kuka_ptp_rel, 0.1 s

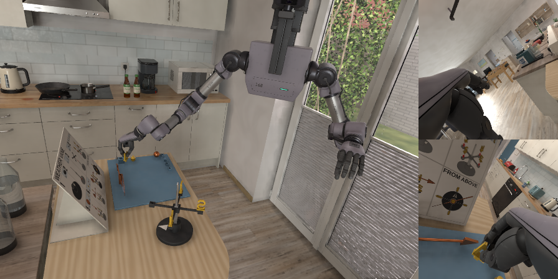R joints -3 37 82 -5 -72 84, 395 -634 96, 1 -8 -100, 20 -98 8, 1, tips 15 39 124, 21 55 125, 5 54 125, -12 41 58, -27 38 53. L joints -8 32 133 20 -50 15, 500 313 332, 54 -9 -84, -82 16 -54, 96, tips 15 12 123, 26 -105 124, 5 -106 125, -16 -106 122, -40 -102 103. Torso joints 670. Base. Camera 1372 87 765, -87 -25 -42, -33 94 11

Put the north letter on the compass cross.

R: PTP_REL {A1 -0.01, A2 0.01, A3 0.09, A4 0.03, A5 -0.08, A6 -0.01}
R: GRIP(0.0)
L: PTP_REL {A1 -0.04, A2 0.10, A3 -0.01, A4 0.00, A5 0.06, A6 0.08}
